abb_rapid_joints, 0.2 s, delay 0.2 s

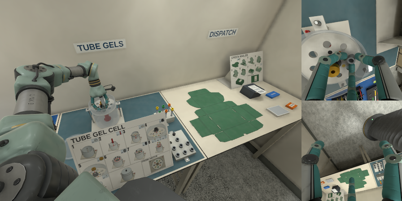R joints 6 115 19 106 -106 132 65, 309 -459 1346, 0 0 -100, 0 100 0, 142, tips 0 -82 147, 71 41 147, -71 41 147. L joints 98 71 -122 60 -94 100 -156, 401 589 1019, -16 -25 -96, -29 -91 28, 24, tips 0 17 146, 17 -11 146, -19 -11 146. Torso joints 505. Base. Head 33 40. Camera 96 48 1549, 64 41 -65, 54 -84 0
T_ROB_R: MoveAbsJ [5.7,115.2,19.3,106.1,-106.4,132.5,65.0], vmax, fine, tool0;
T_ROB_R: g_MoveTo 142.1;
T_ROB_R: Set_thumb [0.0,-81.8,146.7];
T_ROB_R: Set_index [70.7,40.8,146.7];
T_ROB_R: Set_middle [-70.7,40.8,146.7];
T_ROB_L: MoveAbsJ [97.7,70.8,-121.7,59.9,-93.8,99.6,-156.1], vmax, fine, tool0;
T_ROB_L: g_MoveTo 23.8;
T_ROB_L: Set_thumb [0.0,17.3,145.6];
T_ROB_L: Set_index [17.5,-11.3,146.3];
T_ROB_L: Set_middle [-18.7,-10.7,146.2];
Set_torso [504.9];
Set_base [0.0,0.0,0.0];
Set_head [32.8,40.1];

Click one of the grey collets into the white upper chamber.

T_ROB_R: MoveAbsJ [5.8,115.1,19.2,106.1,-106.5,132.5,64.9], vmax, fine, tool0;
T_ROB_L: MoveAbsJ [98.0,71.1,-121.7,60.5,-94.1,99.7,-155.7], vmax, fine, tool0;
T_ROB_L: g_MoveTo 27.4;
T_ROB_L: Set_thumb [0.0,22.5,146.6];
T_ROB_L: Set_index [18.6,-12.4,146.3];
T_ROB_L: Set_middle [-17.8,-9.7,146.2];
Set_base [-0.1,0.0,0.0];
